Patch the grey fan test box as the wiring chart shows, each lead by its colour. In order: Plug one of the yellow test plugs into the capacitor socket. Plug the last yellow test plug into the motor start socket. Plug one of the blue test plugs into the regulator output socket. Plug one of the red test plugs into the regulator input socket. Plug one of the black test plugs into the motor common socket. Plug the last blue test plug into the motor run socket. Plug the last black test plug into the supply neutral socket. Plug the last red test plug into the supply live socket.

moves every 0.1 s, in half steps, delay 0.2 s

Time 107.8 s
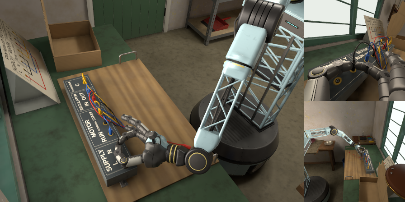C546 R484693385406520529529496596005t500483658i530595676m500511661r470595676e589599437

hold
R503504499
R503500499
R503498499
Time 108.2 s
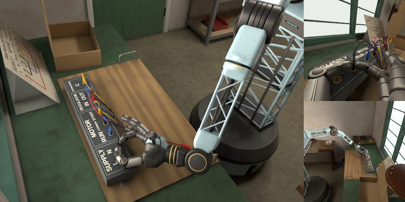C546 R484694385406520529529496596005t500483658i530595676m500511661r470595676e589600437

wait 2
Rt500508495m500486491
Rt500499500m500499500
Rm500501500
Rt500499500
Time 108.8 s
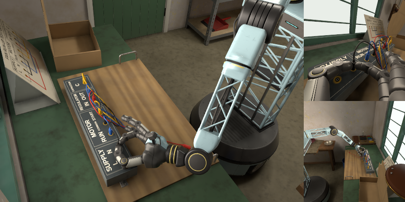C546 R484694385406520529529496596005t500483658i530595676m500511661r470595676e588599437

Rt500499500m500501500
Rt500498500m500501500
Rt500495500i500502499m500505499r500502499
Rt500492500i500515492m500511499r500515492
Rt500494500i500519489m500509499r500517491
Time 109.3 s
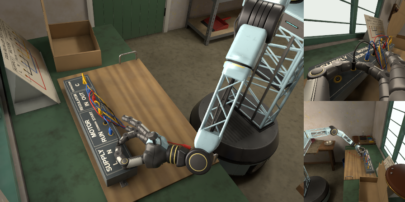C546 R485694385406520529529495596008t500481658i530595676m500513661r470595676e589599437

Rt500497500i500519488r500516490
Rt500500499i500516489m500501500r500515489
Rt500501500i500512491r500513490
R502496501i500507494
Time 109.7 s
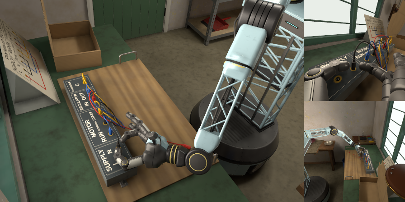C546 R484694385406520529529495596024t500475658i530617663m500522660r470615665e589599437

R507488500
R514478497498498499500i500502498r500501499
R519466495498496499500i500505496r500501499
R520462498497490493500
